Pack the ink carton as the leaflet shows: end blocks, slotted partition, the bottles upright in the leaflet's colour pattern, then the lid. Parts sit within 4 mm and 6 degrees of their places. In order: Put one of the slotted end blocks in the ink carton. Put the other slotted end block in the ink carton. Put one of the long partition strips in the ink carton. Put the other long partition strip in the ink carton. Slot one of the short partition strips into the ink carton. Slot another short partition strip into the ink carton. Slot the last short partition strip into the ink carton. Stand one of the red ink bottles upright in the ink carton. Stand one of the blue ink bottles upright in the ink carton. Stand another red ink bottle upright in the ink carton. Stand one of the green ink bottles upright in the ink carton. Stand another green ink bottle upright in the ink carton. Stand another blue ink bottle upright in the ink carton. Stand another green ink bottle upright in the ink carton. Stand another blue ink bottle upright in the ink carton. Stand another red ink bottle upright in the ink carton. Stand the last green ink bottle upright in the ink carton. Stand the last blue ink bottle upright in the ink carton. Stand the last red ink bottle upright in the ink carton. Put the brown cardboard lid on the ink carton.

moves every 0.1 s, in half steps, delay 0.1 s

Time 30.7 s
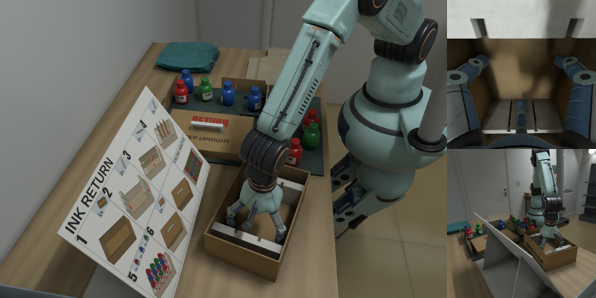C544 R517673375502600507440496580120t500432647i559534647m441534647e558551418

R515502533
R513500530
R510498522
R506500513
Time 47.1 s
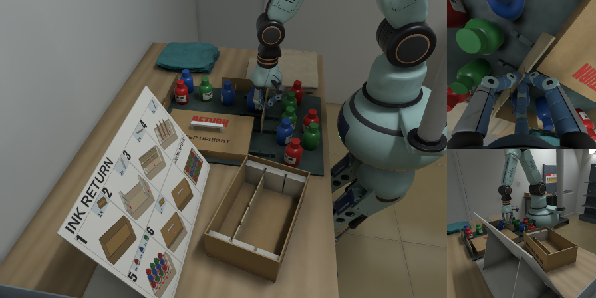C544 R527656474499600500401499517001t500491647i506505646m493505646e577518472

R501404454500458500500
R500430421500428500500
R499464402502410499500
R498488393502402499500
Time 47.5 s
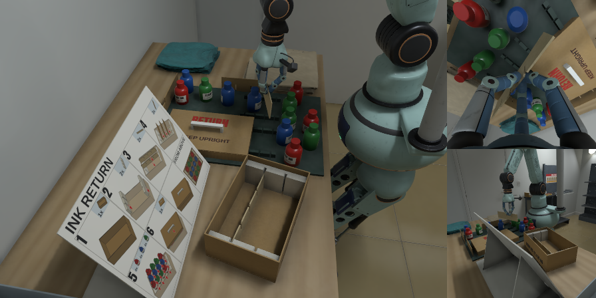C544 R527639464498600501401498487001t500491647i505505646m493505646e589513469

R500500392502400499500
R502502391500400500500
R502502391500398500500t500510495i491492494
R502502391502400499500
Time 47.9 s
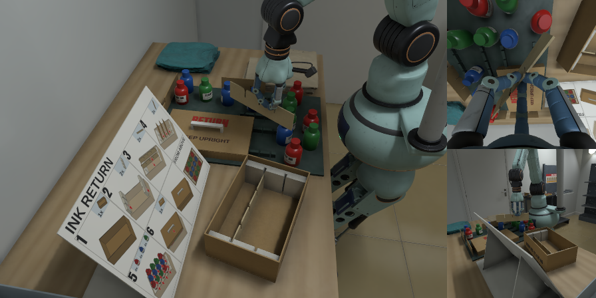C544 R527637438497600502443500418001t500491647i505505646m493505646e587514461

R500502389502400499500
R499502390502400499500
R500502392502398499500
R500500392502400499500
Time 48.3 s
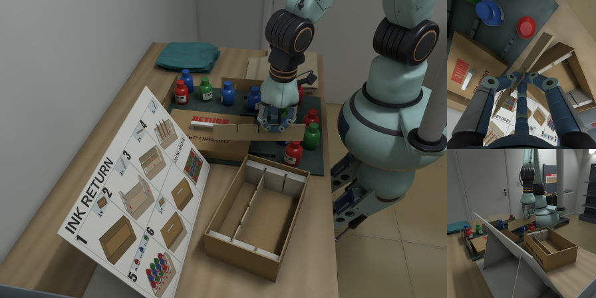C544 R527637414497600502515503401001t500491647i506505646m493505646e581518451

R502500391502400499500
R501502393502404499500
R502506410502418499500
R501508430502434499500
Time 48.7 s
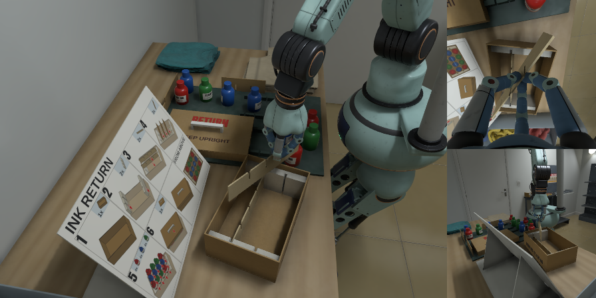C544 R528637391496600502577505437001t500491647i506505646m493505646e577523439

R500512457500458500500
R498516479500480500500
R499514496498494501500
R499508498
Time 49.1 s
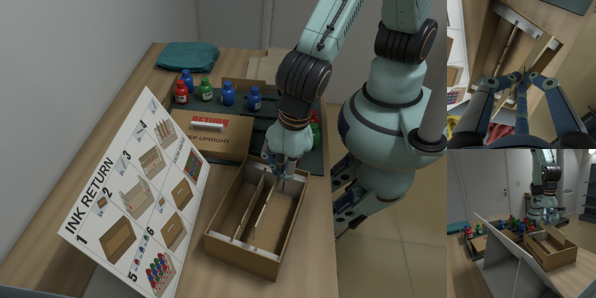C544 R528640383495600502591505459001t500491647i506505646m493505646e576526435

hold
R501500502500500500500
R501500502t501511495i492492494m508493495
hold
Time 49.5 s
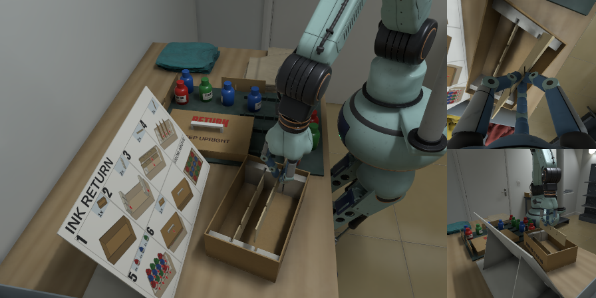C544 R528641383495600502591505460001t500491647i506505646m493505646e576526435

hold
R499506496499500496500
R498512494498498494500
R499518496499498496500
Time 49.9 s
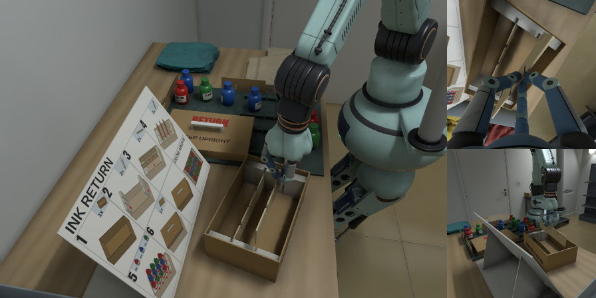C544 R528642382497600501592503460001t500491647i506505646m493505646e574527434

R499520498t501511494i493492495
R500522500
R500522500
R499516496
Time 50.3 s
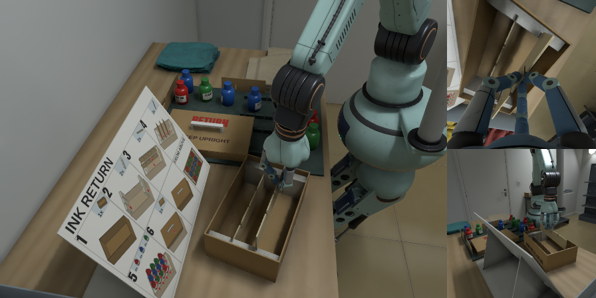C544 R527647382498600501592502460001t500491647i506505646m493505646e573529432

R498510494
R498514497497500502500
R501526502495500503500t501511494m508494495
R503542505494500502500
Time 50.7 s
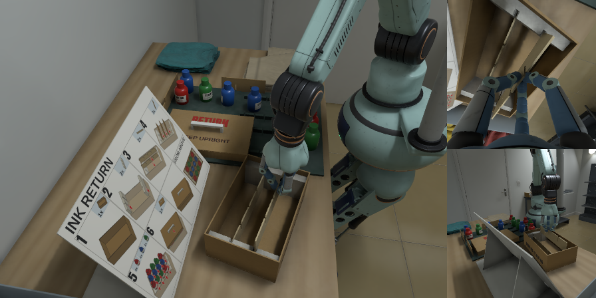C544 R527651381497600499592503460001t500491647i506505646m493505646e571530431

R503554505494500502500
R502556503
R500550500498500501500
R500536500
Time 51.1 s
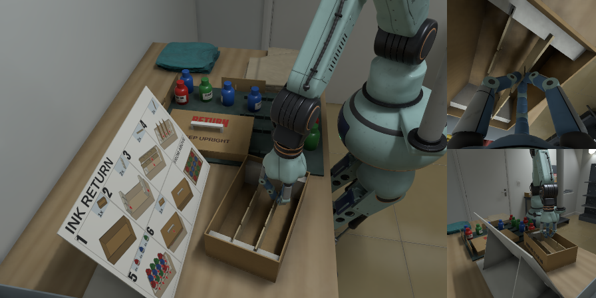C544 R528662382496600497592502460001t500491647i506505646m493506646e568534428

R500522500t501509495i495494496m506495496
R500512500t500503499i498498499m502498499
R500506500t500499500i501500500m499501500
Rt500497500i503501500m497501500
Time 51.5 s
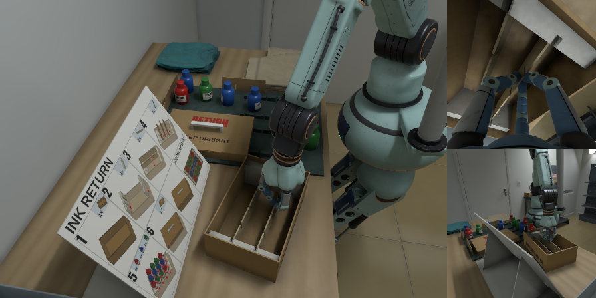C544 R528666382496600497592502460003t500490647i506506647m493506646e566536427

Rt500495500i505502500m496502500
Rt500493499i508503500m495502500
hold
Rt500498500i504501500m497501501
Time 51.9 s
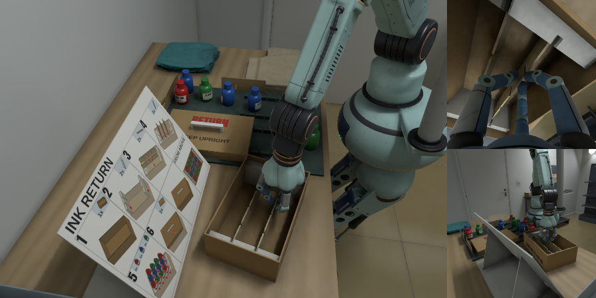C544 R528666382496600497592502460015t500483646i513509647m488508646e566536427

R500496500
R500472500
R501446502
R499422513500504500500m499499500
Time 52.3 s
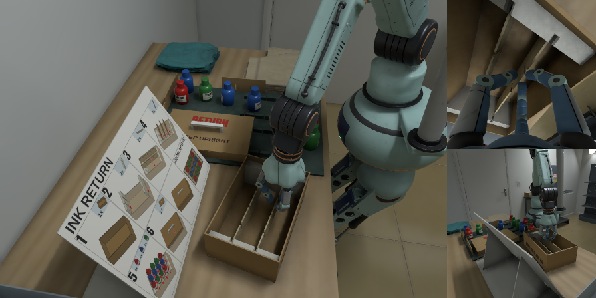C544 R528660382496600496592502460017t500484647i514509647m486509647e569533429

R498416530500508500500t500497500i503501500m497501500
R494438559499516498500
R490466586501524497500i502501500
R486486605501530497500
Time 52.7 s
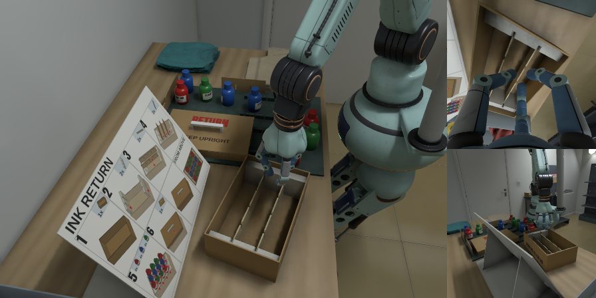C544 R527646394496600496587502450022t500481647i517510647m484510647e574524441

R487496617501534497500
R488500626501536497500
R486500627501536497500
R485500628501536497500
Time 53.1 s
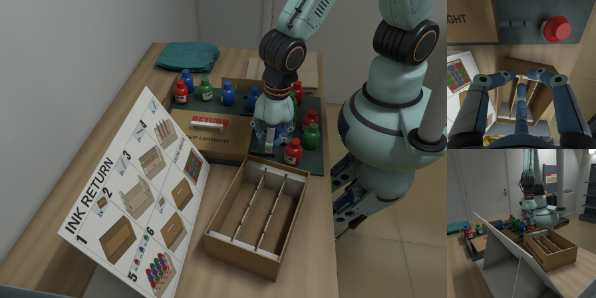C544 R524646420497600496571499429023t500481647i517510647m483510647e577520454

R485500628502536499500
R486500630503536498500
R486500630503536498500
R485502628502536499500
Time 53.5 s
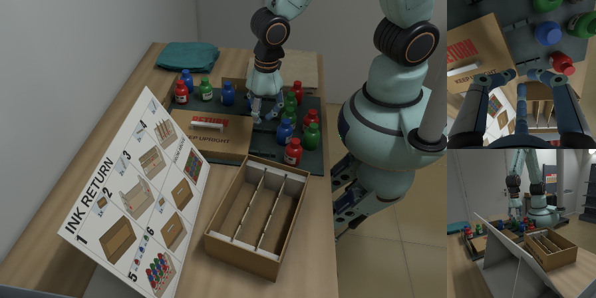C544 R521646449498600497549498413023t500481647i517510647m483510647e578518464

R485502628501538497500
R485500628502536496500
R483500629503536498500
R483502629503536498500
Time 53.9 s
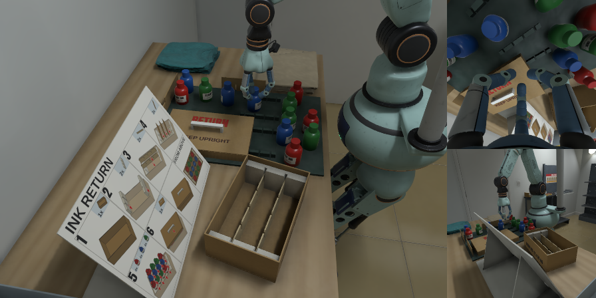C544 R518646473499600497526497404023t500481647i517510647m483510647e578518471

R485502628503536498500
R483500629503536498500
R482502628503536498500
R484506609503532501500
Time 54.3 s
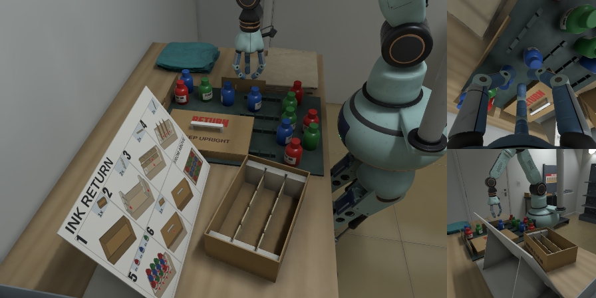C544 R515646504500600498496498400023t500481647i517510647m483510647e573522483

R488510587503526501500
R492514553502514499500
R496516527502506499500
R497512509
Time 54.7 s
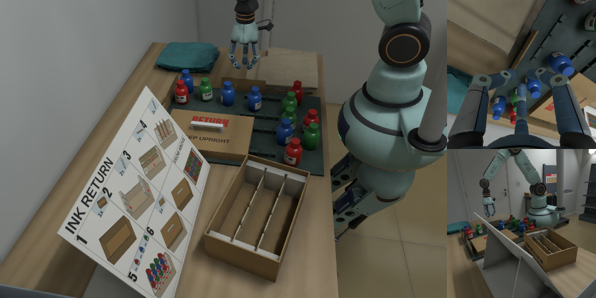C544 R513649518500600498483498401023t500481647i517510647m483510647e569525489

R499508503
hold
hold
hold
R499520498503502501500
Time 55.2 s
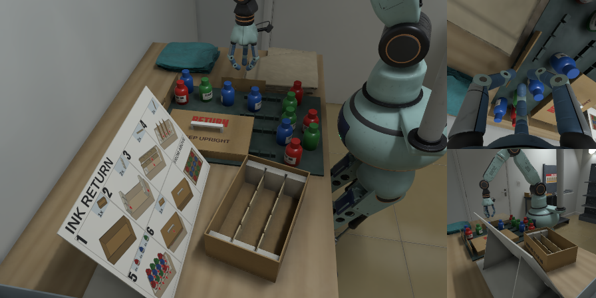C544 R513650518500600499483499401023t500481647i517510647m483510647e568526490

R499542498504502502500
R499554498
R500554500t500506500i496497500m505497500
R500544500
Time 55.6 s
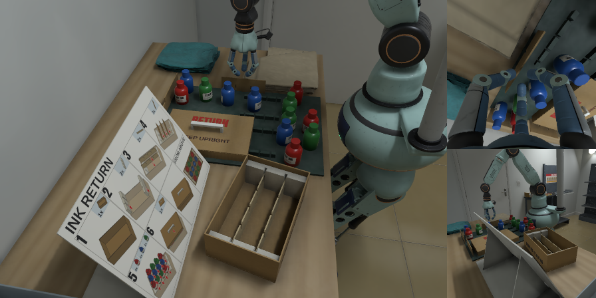C544 R513658518499600500482500402023t500481647i517510647m484510647e563530492

R500530500t500506500i496497500m505497500
R500516500t500506500i495498500m505497500
Rt500506500i495498500m505497500
R500500500t500506500i495498500m505497500
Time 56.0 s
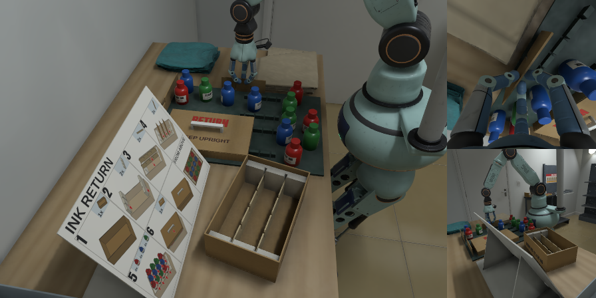C544 R513664518499600500482500402009t500489647i512507647m489506647e561532493

Rt500500499i495497499m501499499
R500496500i495496500
R500474500i495496499
R501446497t500507498i497497498m506496498
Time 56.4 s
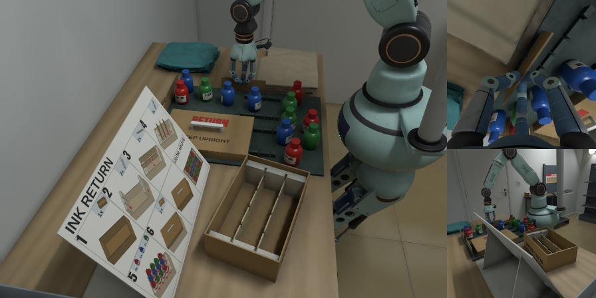C544 R513663518499600500482500402005t500488647i507505648m491506647e562531492

R502416489t500511496i495496495m510494495
R503398476t500513494i492494493m513492493
R503402447i491493493m511492493
R506424419t500510495m509491494
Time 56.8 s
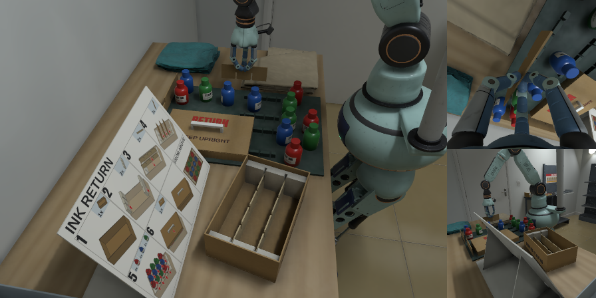C544 R513644514499600501483501402001t500491647i506505646m494506647e574521485

R509454395
R509478384502500499500
R508494379502498499500
R509500376
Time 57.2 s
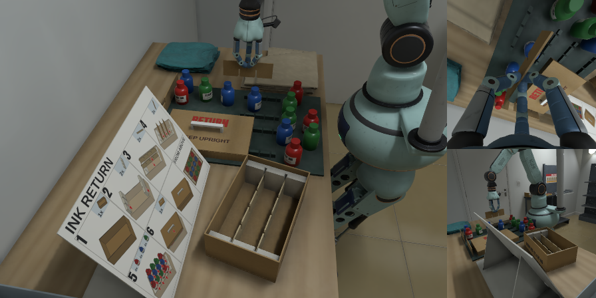C544 R515636494499600502482502402001t500491647i506505646m494505647e581517477

R510502375
R510500375
R509500374499498498500
R509502376
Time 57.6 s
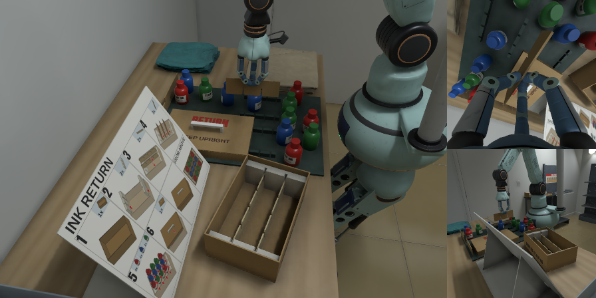C544 R517635464499600502483502401001t500491647i506505646m494505647e583515467

R508502375500498500500i492492494m508490494
R508502375
R509502376
R509500376
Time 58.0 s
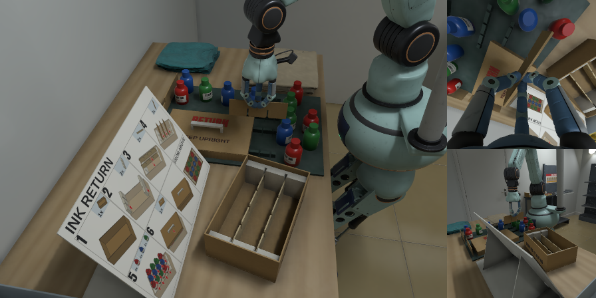C544 R519635437499600503485503401001t500491647i506505646m494505647e581517459

R508500375499498498500
R506502376500498500500
R507502373
R507502377
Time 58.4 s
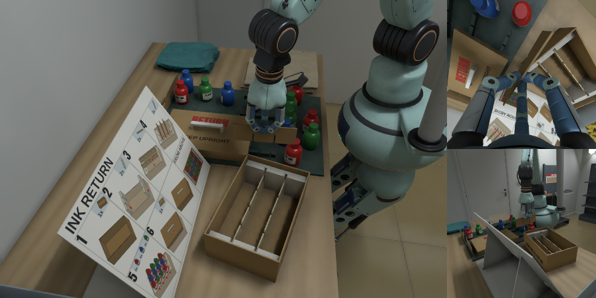C544 R521635410499600504486504401001t500491647i506505646m494505647e577521447

R508506396
R505510422497498499500
R504514452
R501516476
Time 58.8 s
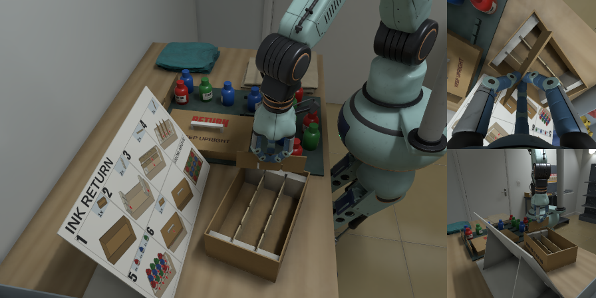C544 R522636389500600504486504401001t500491647i506505646m494505647e574526438

R499514491500500500500
R499508498t500511494m507490494
hold
R501502502
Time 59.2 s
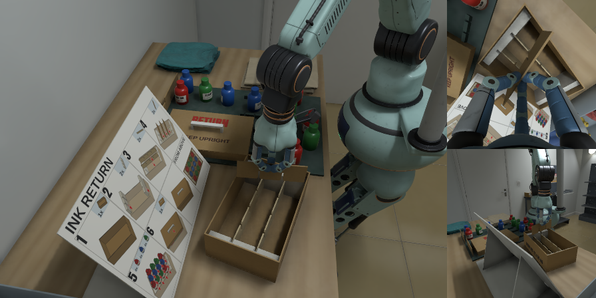C544 R522639387500600504486504401001t500491647i506505646m494505646e573527437

hold
hold
R498504501498502501500
R497510502
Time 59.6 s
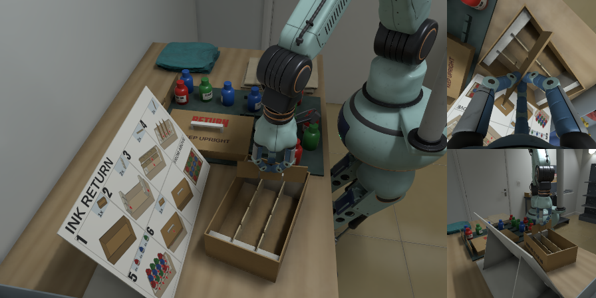C544 R522639387500600504486503401001t500491647i506505646m494505646e573527437

R497522502497502499500i493492495
R498534501
R500536500500508500500
R500532500501520502500m506490495
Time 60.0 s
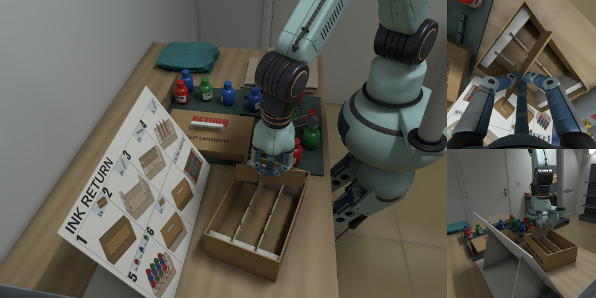C544 R522645388500600502484502401001t500491647i506505646m494505646e570529435

R500530500500532500500
R500532500500536500500
R500534500500528500500
R500538500500516500500
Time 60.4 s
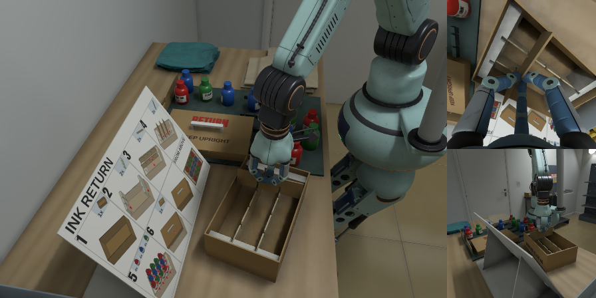C544 R522651388500600502465502406001t500491647i506505646m493505647e568531433

R499538498
R500538500
R500540500
R500544500t500508496i493495495m509495495
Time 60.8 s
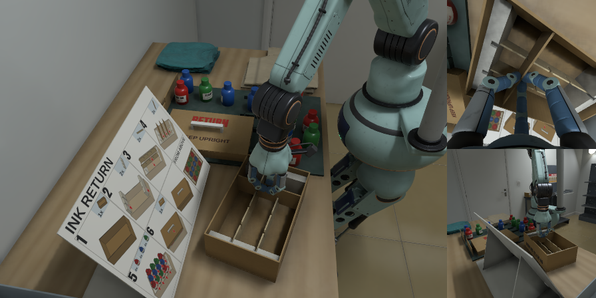C544 R522659388500600502458502409001t500491647i506505646m493504647e565535431

R500532500t500503499i498498499m503498499
R500514500t500499500i501500500m499500500
Rt500497500i503501500m497501500
R500502500t500495500i504502500m495502500
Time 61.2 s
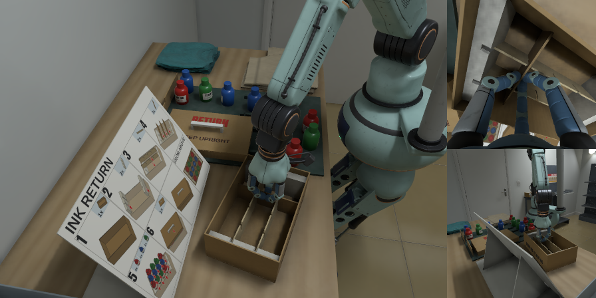C544 R522665388500600502459502409004t500489648i507505647m493506647e563538428

hold
Ri503502500m495502500
R498498501i504502500m494502501
R497476499i504502501
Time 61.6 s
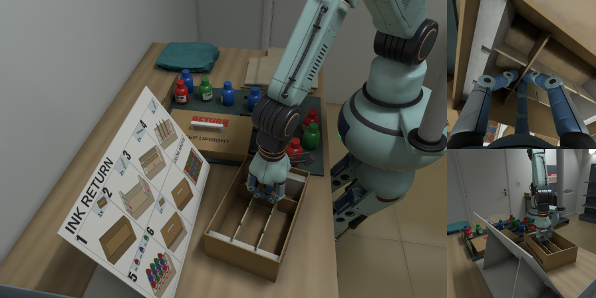C544 R522665388500600502459502409009t500485648i509506646m492506645e563538429

R497452499i504502501m495502502
R495428503500502500500i501500501m498501501
R491418511500506500500t500496499i505502500m496502500
R472432533500516500500
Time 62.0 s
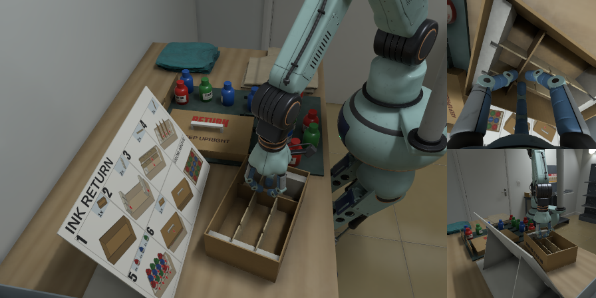C544 R521653388500600502458502409015t500484647i513508647m486508647e568531434

R452460554500526500500
R435484572500532500500
R426496583498536501500
R422500588498540501500
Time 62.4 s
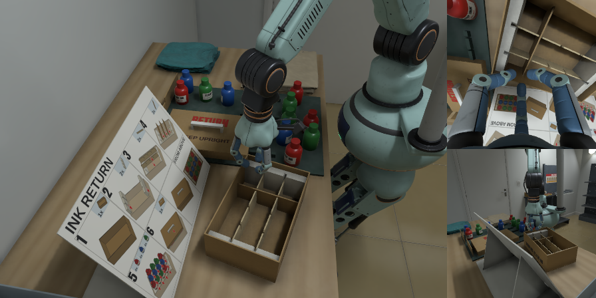C544 R510646401500600502440501420023t500481647i517510646m483510647e565530442

R422500588501542502500
R421500587501542502500
R421502587501540502500
R417502589498542501500
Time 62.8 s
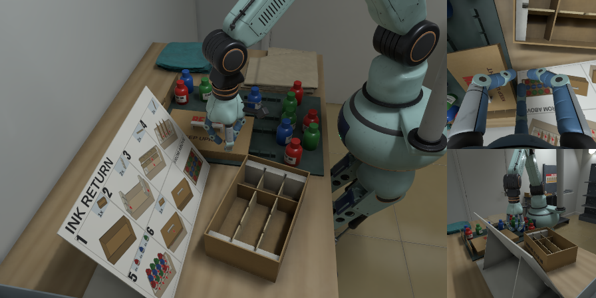C544 R492646420500600501418501442023t500481647i517510646m483510647e557534450

R416500587498542501500
R415500585501540502500
R413500582501540502500
R412500578501542502500
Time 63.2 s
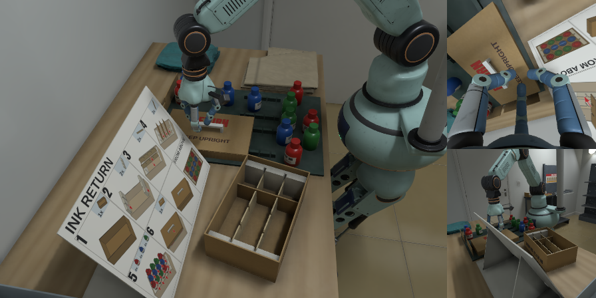C544 R474646440500600500405500470023t500481647i517510646m483510647e547542457

R410502577500542500500
R406502575498540501500
R410502570499538503500
R421504558501534502500
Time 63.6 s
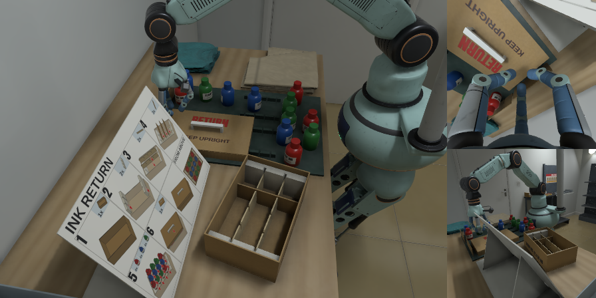C544 R455646456501600499400501500023t500481647i517510646m483510647e535557464

R437508542501526502500
R461514524501516502500
R481516511
R492512503499502503500
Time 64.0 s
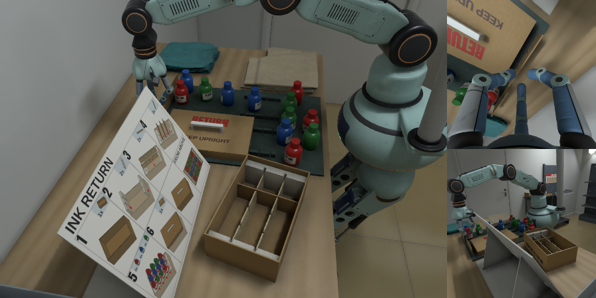C544 R443648465500600499401501517023t500481647i517510646m483510647e529572467

R497508499
hold
hold
hold
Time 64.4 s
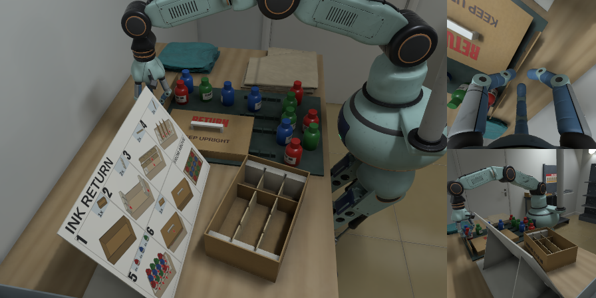C544 R443650465499600499402500517023t500481647i517510646m483510647e529572467

R501520502
R501540502503500501500
R499552503
R498552501501500502500t500505500i497498500m504497500
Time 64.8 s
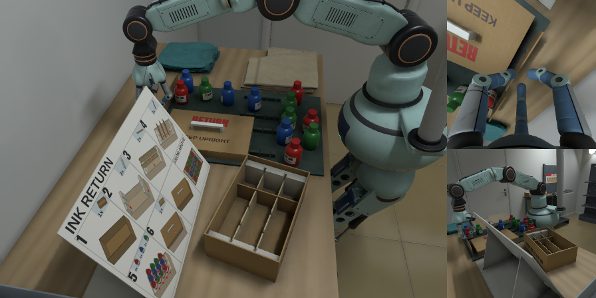C544 R443655465499600500402499517023t500481647i517510646m483510647e528574467

R500544500
R500530500t500505500i496498500m504497500
R500514500t500505500i496498500m505498500
Rt500505500i496498500m505498500
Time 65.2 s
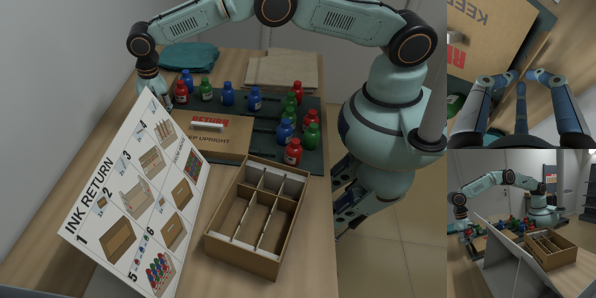C544 R443663465499600500402499517015t500485647i514508646m487507647e527576467

Rt500505500i496497500m505498500
R500500500t500505500i496497500m505497500
Rt500500499i496497500m501499500
Rt500499499i495497499m500499499
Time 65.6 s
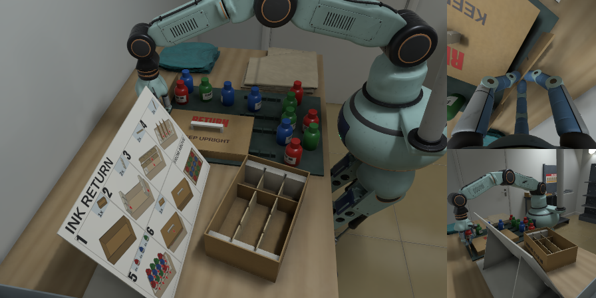C544 R443664465499600500402499517006t500490648i510507647m492506648e527576467

R500496500i495496499
R500474500t500501499i497497499m502498499
R502444499t500505498i497498498m506496497
R511412498500498500500t500509496i494496495m510494495
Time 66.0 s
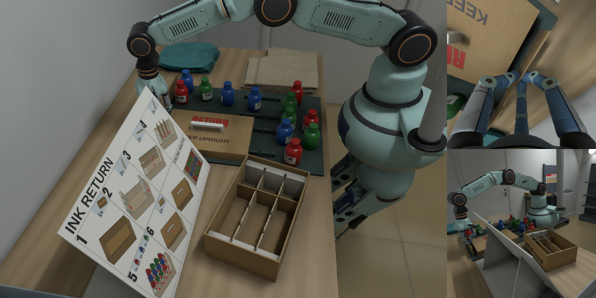C544 R443660465499600500402499517004t500488647i507504647m492505647e528573467

R524394493500494500500t500511495i491494493m511493493
R555400485500488500500m510493494
R582422474502482499500m509493494
R601454461501476497500t500508496
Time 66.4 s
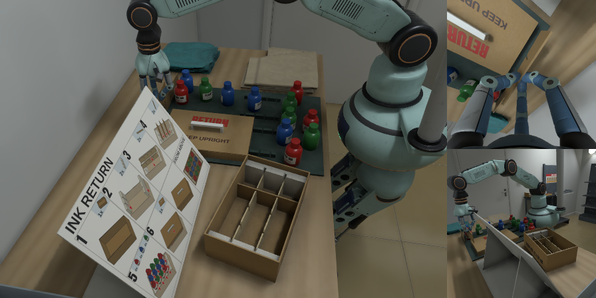C544 R451640463498600500401498511001t500490646i506504646m494505646e539552466

R610482446501470497500
R601498428501468497500
R590500411501466497500
R580502401501466497500
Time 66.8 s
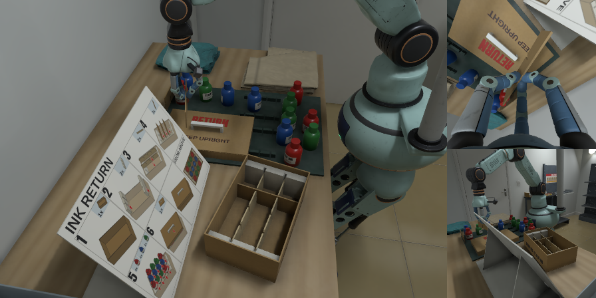C544 R471635452498600500400498492001t500490646i506504646m494504646e551537462

R574500395501466497500
R570500393501468497500
R568500392501468497500
R565500392499466498500
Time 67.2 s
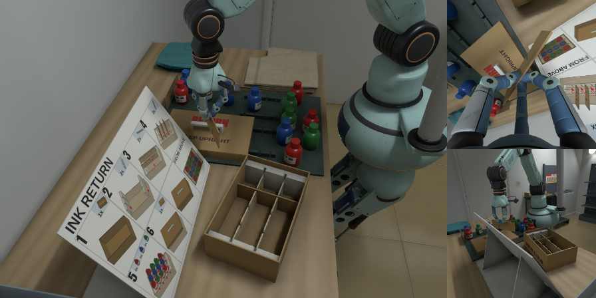C544 R489635426499600501407500464001t500490646i506504646m494504646e561530451

R561500390499466498500
R560498388501468497500t500509496i492493495m508492495
R560500388501468497500
R559500386499468498500
